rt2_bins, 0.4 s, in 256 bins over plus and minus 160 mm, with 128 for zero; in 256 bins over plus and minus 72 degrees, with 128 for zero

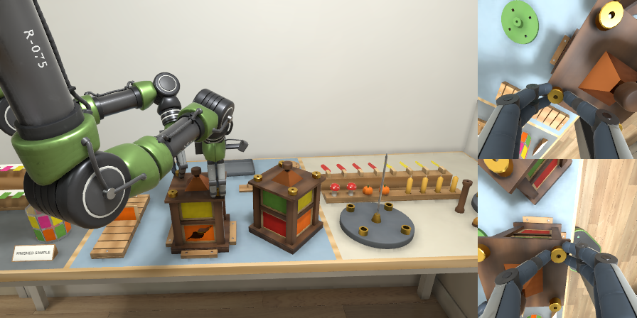R 498 -94 191, -4 -5 -100, -66 -75 6, 17, tips 0 -17 145, 12 16 146, -12 17 146. L 509 66 191, 2 4 -100, -41 -91 -5, 15, tips 0 16 145, 12 -16 146, -12 -17 146. Base. Camera -35 -636 624, 69 59 -42, 64 -77 -4

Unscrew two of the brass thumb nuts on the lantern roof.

0 126 129 128 128 128 213 254 128 132 126 128 125 127 128 125 127 131 128 127 129 128 214 254 128 128 128 128 129 128 128 129 128 128 128 128
